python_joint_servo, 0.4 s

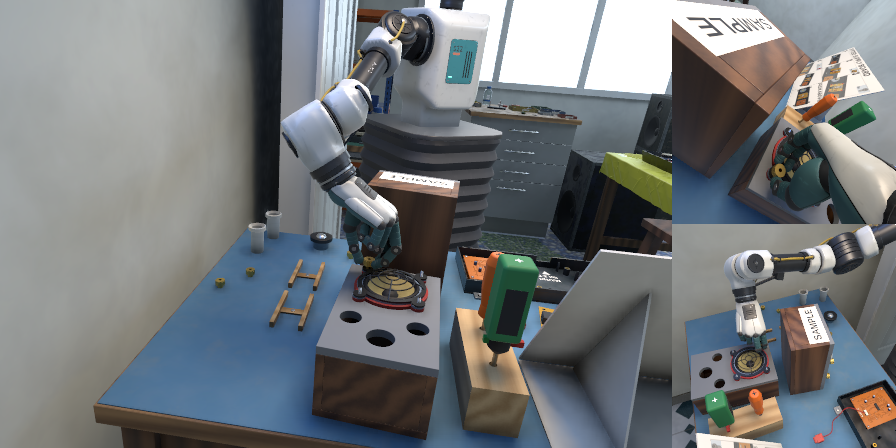R joints 41 42 60 67 -92 -67, 512 -487 138, 0 0 -100, 61 79 0, 15, tips 16 32 124, 24 63 125, 6 61 124, -10 43 56, -22 42 51. Torso joints 391. Base. Camera 1092 -833 456, -84 41 -36, 41 91 7
arm.servo_j([0.710, 0.736, 1.043, 1.172, -1.613, -1.173])
arm.gripper.move(0.015)
arm.move_thumb(0.016, 0.032, 0.124)
arm.move_index(0.024, 0.063, 0.125)
arm.move_middle(0.006, 0.061, 0.124)
arm.move_ring(-0.010, 0.043, 0.056)
arm.move_little(-0.022, 0.042, 0.051)
torso.move(0.391)
base.move(0.000, 0.000, 0.000)

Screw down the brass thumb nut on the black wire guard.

arm.servo_j([0.752, 0.721, 0.987, 1.153, -1.655, -1.254])
arm.move_index(0.024, 0.062, 0.125)
arm.move_ring(-0.010, 0.042, 0.056)
